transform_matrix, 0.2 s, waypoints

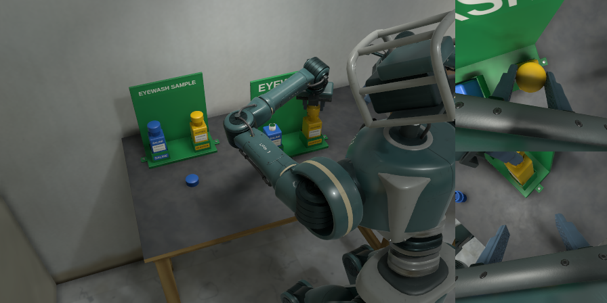R 364 -237 219, 31 29 -91, 68 -74 0, 73. L 472 -124 166, 30 -29 -91, -69 -72 1, 43. Base. Camera -393 670 997, 66 -35 -66, -51 -86 -6
right matrix: 0.669 0.677 0.308 0.364 0.613 -0.736 0.286 -0.237 0.420 -0.002 -0.907 0.219; gripper: 0.073
left matrix: 0.659 -0.691 0.297 0.472 -0.626 -0.723 -0.292 -0.124 0.416 0.006 -0.909 0.166; gripper: 0.043
base: 0.000 0.000 0.000

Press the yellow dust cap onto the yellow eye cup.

right matrix: 0.669 0.677 0.308 0.364 0.613 -0.736 0.285 -0.237 0.420 -0.002 -0.907 0.219
left matrix: 0.658 -0.692 0.298 0.472 -0.628 -0.722 -0.290 -0.124 0.416 0.004 -0.909 0.160; gripper: 0.033
base: -0.001 0.000 -0.001
